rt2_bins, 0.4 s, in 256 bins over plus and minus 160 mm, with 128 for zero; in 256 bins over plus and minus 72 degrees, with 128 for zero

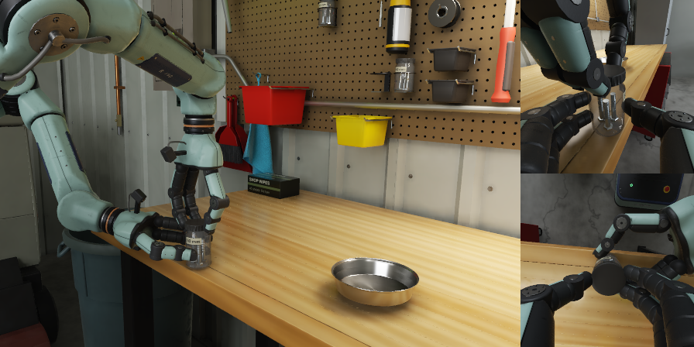R 614 -279 97, 0 1 -100, -3 100 1, 39, tips 0 -32 175, 15 32 178, -15 29 178. L 607 -272 38, 50 -84 -20, -86 -51 0, 43, tips 0 33 176, 15 -33 178, -15 -33 178. Camera 115 -1002 352, 67 73 -18, 74 -67 1

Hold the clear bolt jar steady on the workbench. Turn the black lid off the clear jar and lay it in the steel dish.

0 129 128 129 128 128 192 214 128 128 128 128 128 128 128 128 128 128 128 128 128 128 128 208 128 128 128 128 128 128 128 128 128
